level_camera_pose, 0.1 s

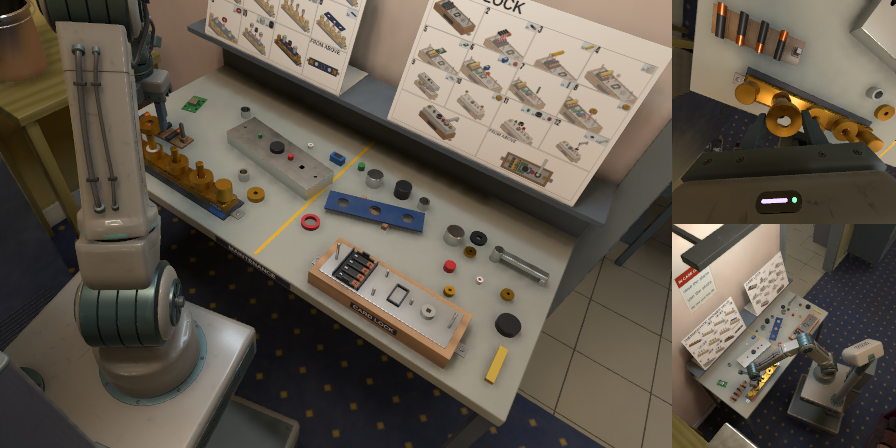R -339 625 809, 1 100 1, 100 -1 -9, 49. Base. Camera 745, 8 75 66, 99 -11 0
R415656452501600501600499491049 B500500500

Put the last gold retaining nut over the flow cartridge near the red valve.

R414658452499600500600501502039
